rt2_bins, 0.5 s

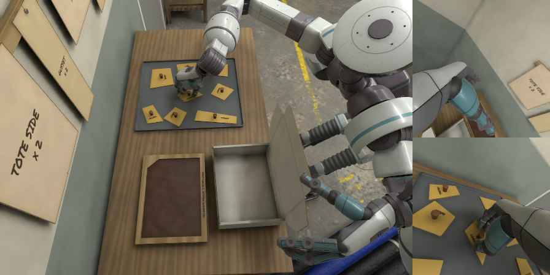R 715 -265 889, -1 0 -100, 76 -65 -1, 35, tips 21 30 153, 34 85 155, 9 86 154. L 562 424 1285, 73 -60 -33, -59 -79 15, 119, tips 21 13 152, 30 -130 154, 6 -130 154. Base. Camera 768 520 1834, -8 -49 -87, -98 19 -1

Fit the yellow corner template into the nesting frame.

0 128 128 133 128 128 128 209 128 134 128 128 122 128 128 122 128 128 128 128 128 128 128 0 128 128 128 128 128 128 128 128 128 128 128 128
